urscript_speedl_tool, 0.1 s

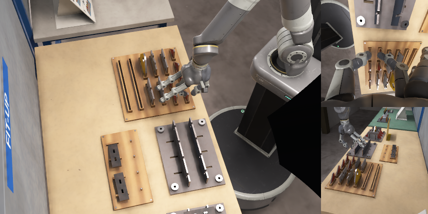R 157 1355 912, -11 99 -3, -97 -12 -22, 15, tips 0 -21 175, 30 124 157, 0 18 178, -30 124 158. Base. Camera 1477, 2 85 53, 100 -3 0

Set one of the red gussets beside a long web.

speedl(in_tool([-0.266, -0.018, 0.020, 0.00, 0.00, 0.00]), a=5)
rq_move(228)
set_thumb([0.000, 0.000, 0.000])
set_index([0.000, 0.000, 0.000])
set_middle([0.000, 0.000, 0.000])
set_ring([0.000, 0.000, 0.000])
set_base([0.000, 0.000, 0.00])
